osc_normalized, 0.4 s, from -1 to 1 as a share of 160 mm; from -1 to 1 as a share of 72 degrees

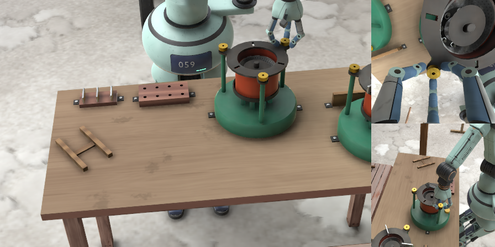R 278 279 230, 0 0 -100, -76 -65 0, 35, tips 0 -25 147, 23 13 146, -22 13 146. Base. Camera 1838 -93 1289, -75 2 -66, 8 100 -5

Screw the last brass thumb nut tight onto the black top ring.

[0.000, 0.000, 0.000, 0.000, 0.000, -0.018, 0.69, 0.000, 0.029, 0.000, -0.025, -0.013, 0.000, 0.015, -0.008, 0.000, 0.000, 0.000, 0.000]
